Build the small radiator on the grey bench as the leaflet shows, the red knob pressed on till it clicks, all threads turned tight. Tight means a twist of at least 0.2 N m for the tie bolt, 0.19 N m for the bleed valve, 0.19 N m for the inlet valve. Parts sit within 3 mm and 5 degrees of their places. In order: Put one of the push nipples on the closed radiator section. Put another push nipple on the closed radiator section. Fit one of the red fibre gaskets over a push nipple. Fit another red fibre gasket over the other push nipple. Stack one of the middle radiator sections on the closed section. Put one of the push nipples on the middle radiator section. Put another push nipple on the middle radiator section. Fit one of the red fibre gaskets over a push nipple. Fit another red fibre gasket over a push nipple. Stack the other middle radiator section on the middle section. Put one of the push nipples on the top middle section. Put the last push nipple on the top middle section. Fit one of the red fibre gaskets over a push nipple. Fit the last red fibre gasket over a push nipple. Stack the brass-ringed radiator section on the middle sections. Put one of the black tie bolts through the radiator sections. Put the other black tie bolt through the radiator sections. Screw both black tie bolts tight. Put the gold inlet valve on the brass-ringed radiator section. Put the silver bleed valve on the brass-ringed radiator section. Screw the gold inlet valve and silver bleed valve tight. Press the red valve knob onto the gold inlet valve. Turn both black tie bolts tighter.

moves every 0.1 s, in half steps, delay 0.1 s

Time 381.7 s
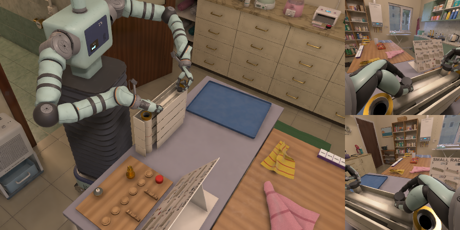C544 R492721486544567559580501440009t509525603i514557606m505536555e393684431 L518721522451567444425500566012t516478605i513446605m506463555e500677631

L497494501500510500500
Rt508524491m500501499 Li505525489m500499498
hold
hold
hold
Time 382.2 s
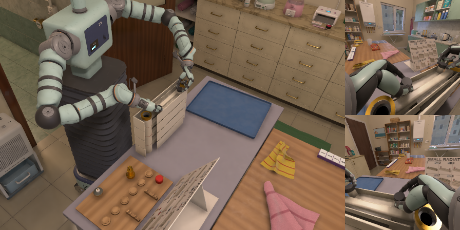C544 R492721486548567556576500435010t510524603i514557606m505537553e393689433 L518721521448567448429500571012t516479605i513446605m506462552e499680629

hold
Rt509524491m500501499 L495494502t498471488
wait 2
Rt505513496i501485495 Lt499485496i503513496
Rt499500500i500500501m500499501 L497492503t501500500i500501500
Rt500499500i500501500 Lt500501500i500499500
